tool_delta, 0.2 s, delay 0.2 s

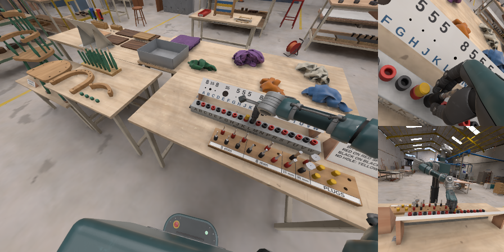R 341 525 456, 5 100 1, 46 -3 89, 13, tips 15 30 124, 24 59 126, 7 58 126, -10 43 56, -22 42 51. Base. Camera 611, 0 79 61, 100 0 0

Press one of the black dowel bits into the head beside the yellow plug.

R499499483500500500511t500493500i500508499m500509500r500499502l501499501
